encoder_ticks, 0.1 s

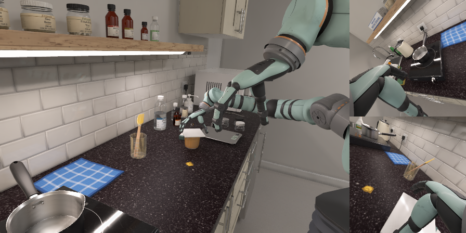R joints -18 73 34 82 122 -75 11, 367 -614 89, 10 34 -93, 98 -18 4, 81, tips 13 -21 98, 18 100 98, 3 100 100. L joints 122 32 -75 73 116 -105 102, 537 -40 346, 0 0 -100, -100 0 0, 81, tips 13 10 103, 18 -89 104, 3 -90 105. Torso joints 276. Camera 772 279 468, -31 -90 -30, -95 31 5
1843,2873,2438,2982,3435,1193,2172,81,13,-21,98,18,100,98,3,100,100,3434,2411,1190,2883,3367,850,3203,81,13,10,103,18,-89,104,3,-90,105,276

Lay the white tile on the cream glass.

1797,2884,2491,3014,3454,1175,2200,81,13,-21,97,18,100,98,3,100,99,3434,2412,1190,2884,3367,850,3204,81,13,10,103,18,-89,104,3,-90,105,277
